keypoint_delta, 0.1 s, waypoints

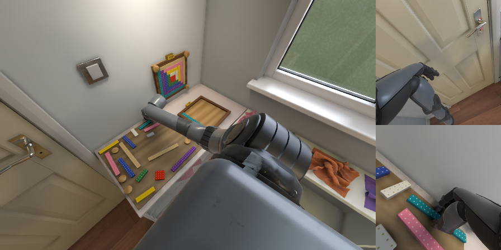R -238 668 585, 1 100 0, -76 1 65, 18, tips 17 31 124, 25 65 125, 6 65 125, -13 41 65. L -643 404 -155, 0 100 0, 77 0 -64, 96, tips 17 13 122, 29 -106 123, 6 -107 125, -18 -107 121. Base. Head -50 51. Camera 694, 0 78 63, 100 0 0

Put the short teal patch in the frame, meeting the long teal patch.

R503480501488501507511501488t501511497i500494499m500494498r500500497 L500500499 B500500500 E501500
